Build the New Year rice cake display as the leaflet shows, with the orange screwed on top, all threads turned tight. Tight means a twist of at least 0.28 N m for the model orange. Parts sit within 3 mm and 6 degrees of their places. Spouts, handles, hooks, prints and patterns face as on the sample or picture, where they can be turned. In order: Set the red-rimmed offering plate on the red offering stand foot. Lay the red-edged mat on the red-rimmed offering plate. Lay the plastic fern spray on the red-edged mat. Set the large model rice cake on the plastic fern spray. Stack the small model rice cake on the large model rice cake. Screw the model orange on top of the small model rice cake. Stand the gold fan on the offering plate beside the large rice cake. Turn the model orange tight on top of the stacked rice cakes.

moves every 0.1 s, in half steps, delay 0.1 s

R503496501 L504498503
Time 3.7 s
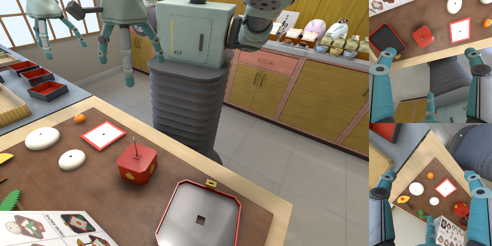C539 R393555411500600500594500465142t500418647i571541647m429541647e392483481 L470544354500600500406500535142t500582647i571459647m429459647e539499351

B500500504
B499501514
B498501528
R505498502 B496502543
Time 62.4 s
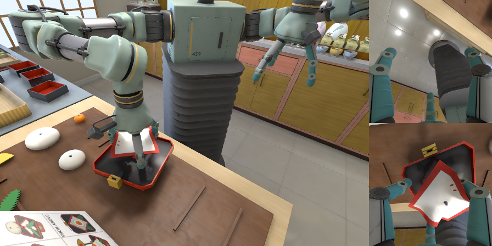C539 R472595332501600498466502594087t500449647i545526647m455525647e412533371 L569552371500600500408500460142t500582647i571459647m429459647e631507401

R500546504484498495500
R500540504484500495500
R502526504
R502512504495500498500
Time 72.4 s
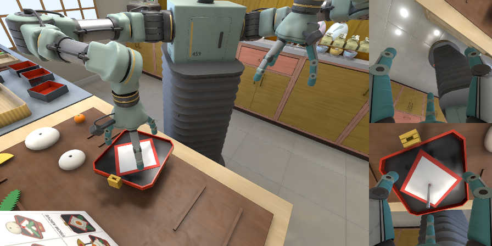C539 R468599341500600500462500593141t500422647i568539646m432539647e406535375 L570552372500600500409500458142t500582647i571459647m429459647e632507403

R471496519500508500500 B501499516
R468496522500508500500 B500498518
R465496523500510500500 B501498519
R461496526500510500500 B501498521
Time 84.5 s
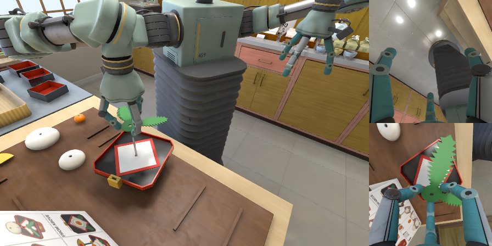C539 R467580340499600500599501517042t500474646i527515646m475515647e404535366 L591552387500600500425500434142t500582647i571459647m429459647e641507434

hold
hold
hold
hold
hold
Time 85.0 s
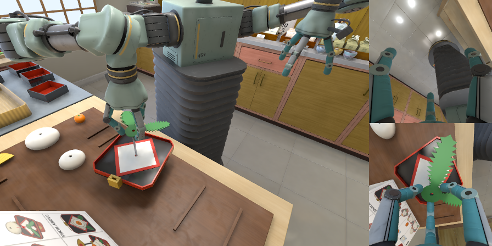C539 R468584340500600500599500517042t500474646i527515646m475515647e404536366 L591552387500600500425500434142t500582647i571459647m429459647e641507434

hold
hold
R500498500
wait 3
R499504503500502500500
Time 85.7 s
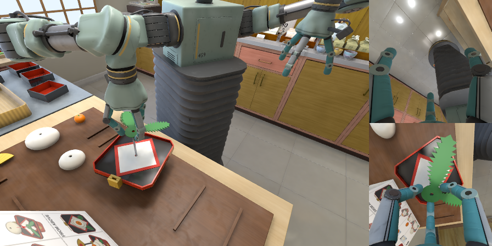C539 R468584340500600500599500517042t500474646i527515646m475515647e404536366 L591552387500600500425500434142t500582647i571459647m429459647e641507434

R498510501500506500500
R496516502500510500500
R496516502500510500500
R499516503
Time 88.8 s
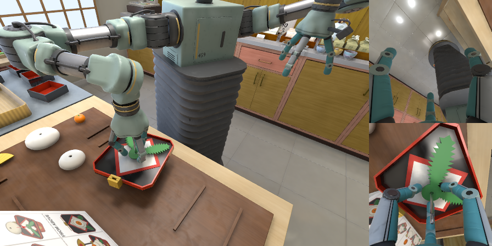C539 R468604340500600500599500512047t500471647i529517646m472516647e403541367 L591552387500600500425500434142t500582647i571459647m429459647e641507434

R500408504t500477500i519511500m481511500
R501394502t500475500i523513500m478513500
R502392504t500474500i524514500m476513500
R502410504t500473499i524514499m476514499
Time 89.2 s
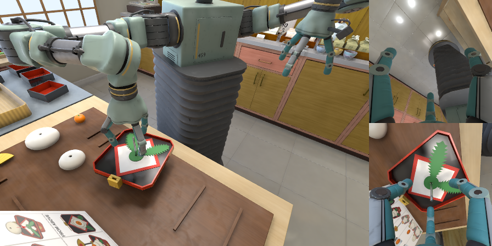C539 R467592340500600499599500512092t500446647i547527647m454527647e403539367 L591552387500600500425500434142t500582647i571459647m429459647e641507434

R500432504t500483500i516509499
R499460503t500490500i507504499
Rt500495500
Rt500498500
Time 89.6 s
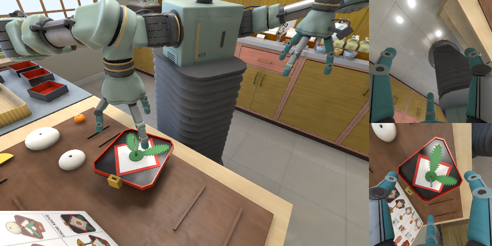C539 R467580340500600499599500512142t500421647i570541646m431540647e404536366 L591552387500600500425500434142t500582647i571459647m429459647e641507434

hold
hold
B500500499
B499499490
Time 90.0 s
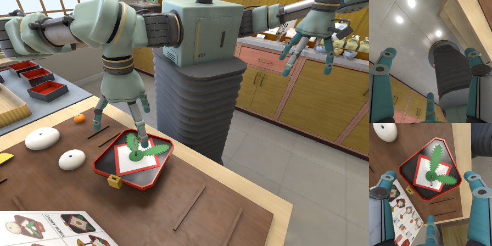C539 R467579340500600500599500512142t500419647i570540646m430540646e404536366 L591552387500600500425500434142t500582647i571459647m429459647e641507434

B498498474
B496496455
B495495441
B493495433
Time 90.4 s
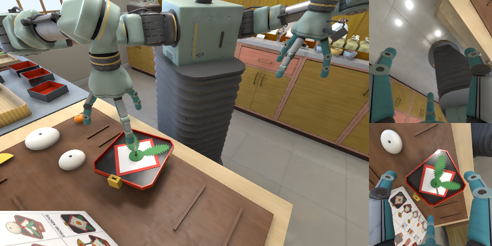C539 R456579345500600500600500503142t500419647i570540646m430541646e397536374 L584552381500600500419500441142t500582647i571459647m429459647e638507426

B493495433
B494495440
B496496453
B498498470
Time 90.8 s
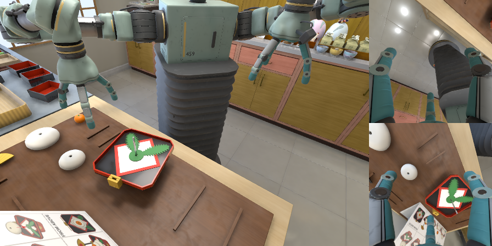C539 R433579359500600499599500486142t500419647i570540646m430541646e380536398 L564552372500600500410500456142t500582647i571459647m429459647e627507406

hold
hold
hold
hold
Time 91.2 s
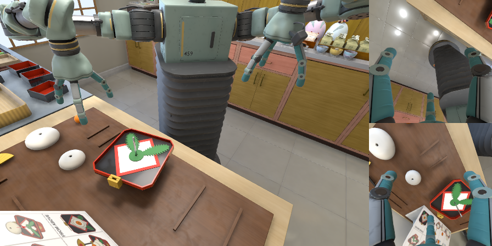C539 R430579361500600500598500482142t500419647i570540646m430541646e377536405 L562552370500600500409500459142t500582647i571459647m429459647e624507401

hold
hold
hold
hold
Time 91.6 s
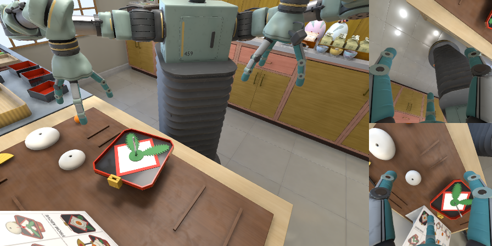C539 R429579362500600500598500482142t500419647i570540646m430541646e377536405 L561552370500600500409500460142t500582647i571459647m429459647e624507401

hold
hold
hold
E501500
E514500
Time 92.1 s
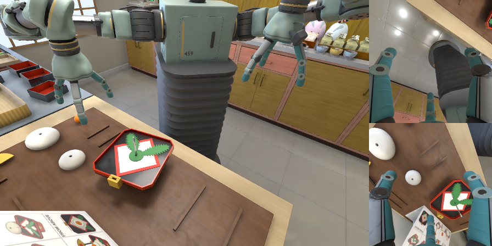C539 R429579362500600500598500482142t500419647i570540646m430541646e377536405 L562552370500600500409500459142t500582647i571459647m429459647e624507401

E540502
E567503
E581504
E571503
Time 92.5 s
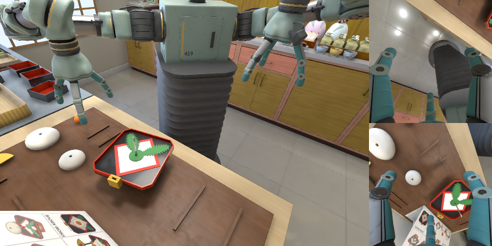C539 R429579362500600500598500482142t500419647i570540646m430541646e377536405 L561552370500600500409500459142t500582647i571459647m429459647e624507401

hold
hold
hold
hold
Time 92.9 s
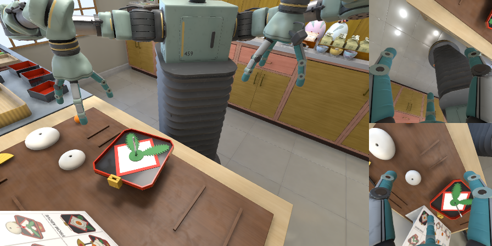C539 R429579362500600500598500482142t500419647i570540646m430541646e377536405 L561552370500600500409500459142t500582647i571459647m429459647e624507401

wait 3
R489504505 L495506498501496502500
R472512506 L487514491502490504500
R448528511 L472528478503480505500
R424540513 L459540468503470507500
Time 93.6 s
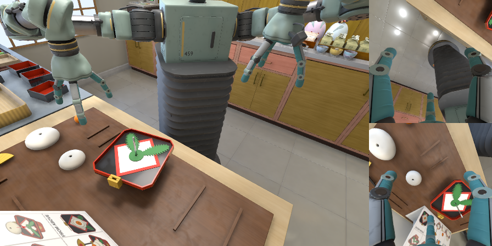C539 R428580362500600500598500482142t500419647i570540646m430541646e376537407 L561553370499600500409499458142t500582647i571459647m429459647e623508400

R400554518 L443554458504460509500
R379564521 L434564449506454513500
R367570522 L427572443508450512500
R361572524 L427576441509448514500
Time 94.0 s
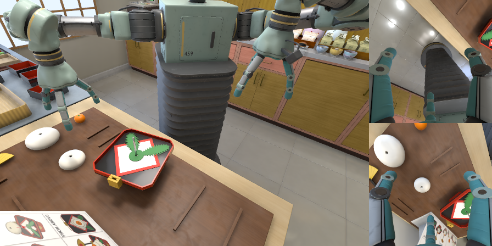C539 R414588364500600500598500482142t500419647i570540646m430541646e372541420 L552561363495600502419497441142t500582647i571459647m429459647e618515392

R363572524e491518581 L425576442510446513500
R368572524e495518566 L425576442510446513500
R381564520e498516547 L424576440512446512500
R398554518e499508536 L424576440512448512500
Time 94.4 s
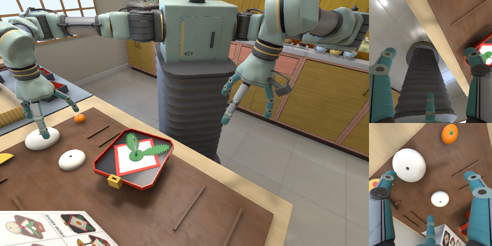C539 R391600367500600500598500482142t500419647i570540646m430541646e370544435 L540573353486599505441496420142t500582647i571459647m429459647e609528384

R423538516e500508520 L424576440514448511500
R448526511e500502509 L424576440514448511500
R472512506e500500500 L425576442516448510500
Re500498496 L427576441516448510500
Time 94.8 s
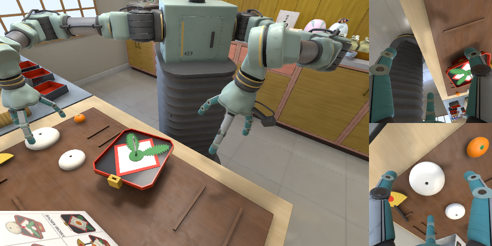C539 R377608369500600500598500482142t500419647i570540646m430541646e370546440 L527586343479597508467501406142t500582647i571459647m429459647e598540378

R497498503 L427574441518450509500
L427572443518450509500
L434564449517456508500
L443554458514462507500
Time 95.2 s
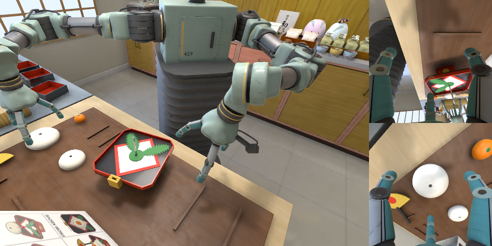C539 R375609370500600499598500482142t500419647i570540646m430541646e370545441 L514599333471595511494510401142t500582647i571459647m429459647e584550375

L460540470511472506500
L474528481509480505500
L487514491
hold
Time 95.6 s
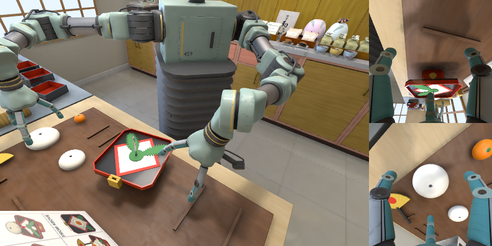C539 R375609370500600499598500482142t500419647i570540646m430541646e370545441 L506607327465593513512518402142t500582647i571459647m429459647e573555374

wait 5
L503496503
hold
hold
R502514504502502499500t500505500i495497500m504497500
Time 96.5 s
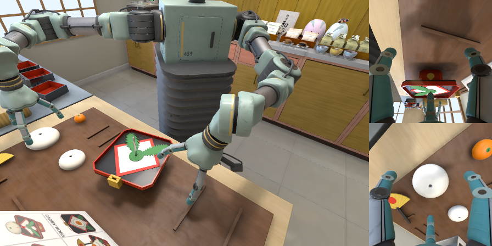C539 R375609370500600499598500482142t500419647i570540646m430541646e370545441 L505608326465593513514519403142t500582647i571459647m429459647e571556374

R502532504
R502550504i496497500m504497500
R503556501t500503500i496498500m504498500
R503556501t500503500i496498500m504498500
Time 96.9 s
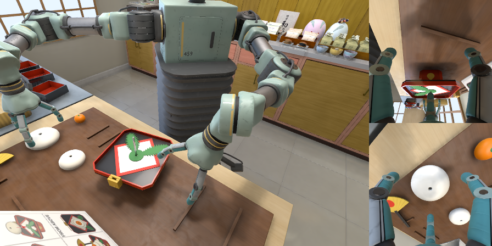C539 R375614370500600501598500481135t500423647i565537647m435538647e370546440 L506607326465593513514519403142t500582647i571459647m429459647e571556374

R503548501i496498500m504498500e501512488
R502530504t500503500i496498500m504498500
R501514502t500503500i496498500m504498500
Rt500503500i496498500m504498500
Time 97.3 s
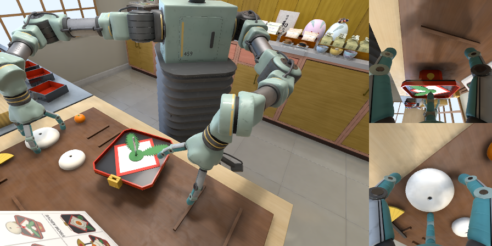C539 R375622370500600500598500481125t500427647i560535647m440535647e370547438 L506607326465593513514519403142t500582647i571459647m429459647e571556374

Rt500503499i496498500m504498500
Rt500504499i496497500m504498500
Rt500504500i496497500m504498500
Rt500504500i496497500m504497500
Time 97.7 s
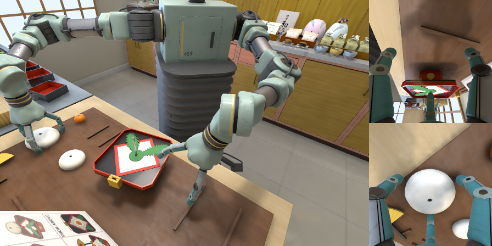C539 R375623370500600500598500481115t500432647i555532647m444532647e370547438 L506607326465593513514519403142t500582647i571459647m429459647e571556374

Rt500504500i496498500m504497500
Rt500504500i495498500m504497500
Rt500504500i495498500m504498500
Rt500504500i499500500m504498500
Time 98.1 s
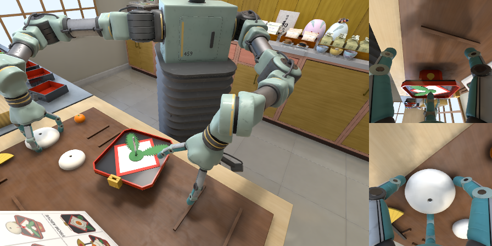C539 R375623370500600500598500481105t500437647i551529647m449529647e370547438 L506607326465593513514519403142t500582647i571459647m429459647e571556374

Rt500504500m500501500
Rt500504500
Rt500503500i494497500m505497500
Rt500508501i487492500m513492500
Rt500513500i480488498m520488498
Rt500514500m520489499
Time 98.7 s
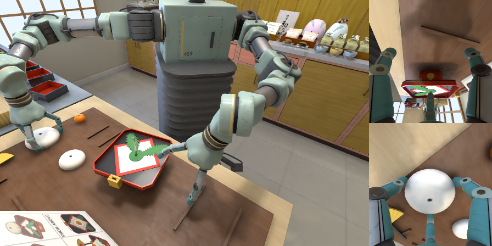C539 R375623370500600500598500481099t500441647i549528647m450528647e370547438 L506607326465593513514519403142t500582647i571459647m429459647e571556374

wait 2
R502480504
R503460503
R520430495
R543410489
